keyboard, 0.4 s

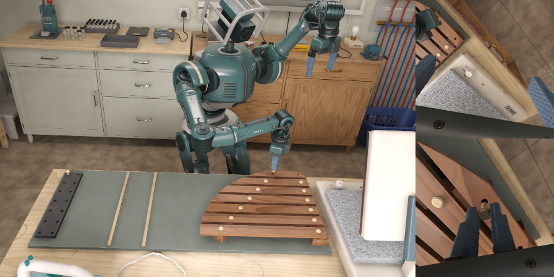R 308 856 1136, 0 100 1, 37 0 93, 15. L 443 501 1263, 0 100 0, 81 0 59, 110. Base. Camera 952, 3 55 84, 100 -5 0

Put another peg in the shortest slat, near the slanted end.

R> f10 x15
